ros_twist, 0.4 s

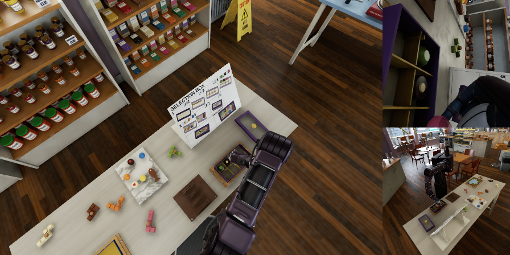R 139 -541 69, 28 -55 -79, 91 42 4, 16, tips 12 20 104, 12 58 105, 6 38 53, -8 35 47, -18 35 43. Base. Camera 152 -210 1008, 26 -35 -90, -88 -48 -6

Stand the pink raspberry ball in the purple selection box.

twist: {linear: {x: 0.004, y: 0.000, z: 0.000}, angular: {x: 0.00, y: -0.01, z: 0.01}}
gripper: {position: 0.001}
thumb: {thumb_x: 0.000, thumb_y: 0.000, thumb_z: 0.000}
index: {index_x: 0.000, index_y: 0.000, index_z: 0.000}
middle: {middle_x: 0.000, middle_y: 0.000, middle_z: 0.000}
ring: {ring_x: 0.000, ring_y: 0.000, ring_z: 0.000}
little: {little_x: 0.000, little_y: 0.000, little_z: 0.000}
cmd_vel: {linear: {x: 0.000, y: 0.000}, angular: {z: 0.000}}
